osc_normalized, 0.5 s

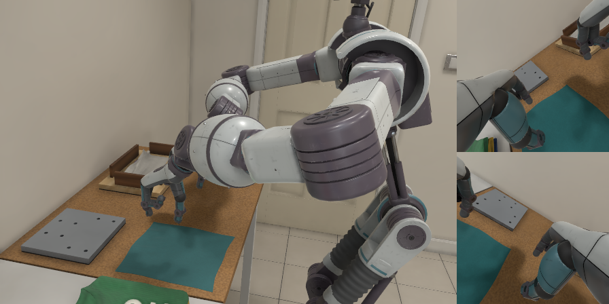R 546 112 127, -5 5 -100, 100 -3 -5, 42, tips 21 15 154, 21 100 155, 9 54 93. L 546 322 128, -5 -6 -100, -98 17 4, 43, tips 21 -15 153, 21 -101 155, 9 -54 93. Base. Camera 209 1259 697, 17 -92 -36, -98 -20 6

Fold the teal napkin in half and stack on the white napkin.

[-0.278, 0.516, -0.205, 0.000, -0.050, -0.003, 0.29, 0.000, 0.000, 0.000, 0.000, 0.000, 0.000, 0.000, 0.000, 0.000, -0.242, 0.457, -0.218, 0.012, -0.045, 0.209, 0.29, 0.000, 0.000, 0.000, 0.000, 0.000, 0.000, 0.000, 0.000, 0.000, 0.000, 0.000, 0.000]
